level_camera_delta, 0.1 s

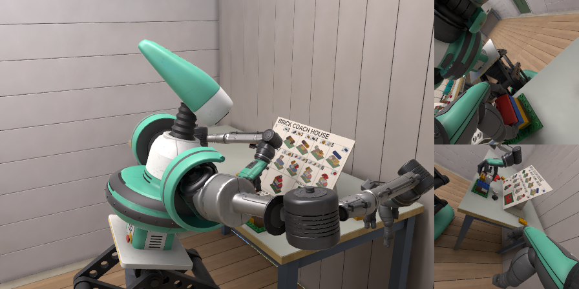R 408 534 943, -1 100 0, -9 0 100, 77, tips 15 1 124, 24 93 125, 6 92 125, -10 40 66, -22 39 59. L 102 602 1311, 7 99 -14, 88 1 48, 57, tips 15 -10 124, 24 -82 125, 6 -82 125, -10 -43 56, -22 -42 51. Base. Camera 1426, 0 30 96, 100 1 0

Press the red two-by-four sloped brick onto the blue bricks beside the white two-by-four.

R500500500500500500501t500500500i500501500m500500500r500500500l501500499 L500500500500500500487t500497500i499502500m500502500r500500500l500500500 B500500500
